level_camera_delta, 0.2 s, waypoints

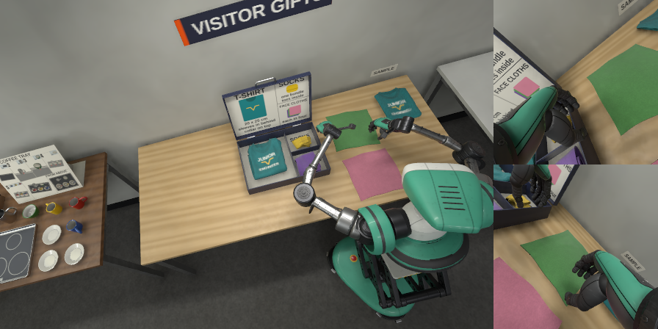R 476 1346 842, -5 100 0, -48 -3 88, 42, tips 15 18 124, 21 76 125, 4 75 125, -13 76 121, -27 78 109. L 231 1344 860, 4 100 1, 15 0 -99, 42, tips 15 -18 124, 21 -76 126, 4 -76 125, -13 -76 121, -27 -78 109. Base. Camera 2270, -14 87 47, 99 16 0

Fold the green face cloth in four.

R510505531498512501501t500500500i500500500m500500500r500500500l500500500 L521505519501501498501t500500500i500500500m500500500r500500500l500500500 B500500500
